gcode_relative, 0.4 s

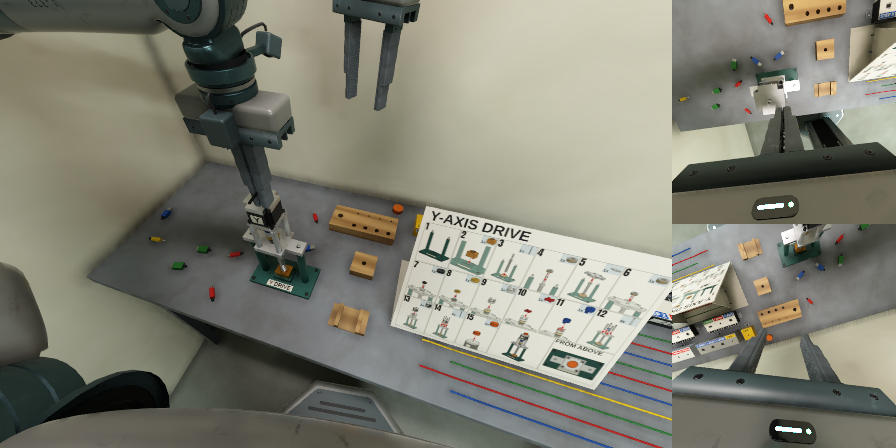R 625 32 1187, -1 0 -100, 57 82 0, 60. L 410 178 1105, 0 0 -100, -16 -99 0, 3. Base. Head 9 50. Camera 132 13 1396, 63 10 -77, 15 -99 0

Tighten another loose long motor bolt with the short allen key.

T2 G91 G1 X0.0 Y0.0 Z-4.3 A0.0 B0.0 C0.0 S0.4
